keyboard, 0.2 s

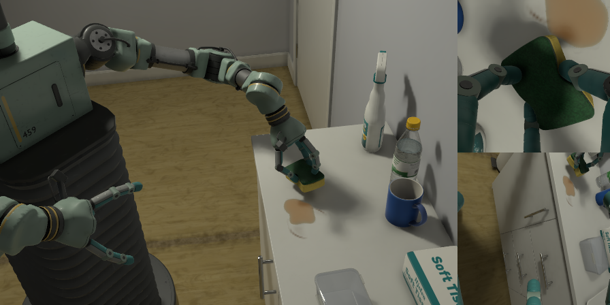R -274 735 712, 51 62 60, 84 -22 -49, 142, tips 0 -82 147, 71 41 147, -71 41 147. L 139 899 1017, 42 84 -33, -87 28 -41, 45, tips 0 37 147, 20 -11 146, -26 -18 147. Camera 966, -4 63 77, 100 7 0

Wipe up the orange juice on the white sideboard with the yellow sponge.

L> s2 x15 index -1 0 0
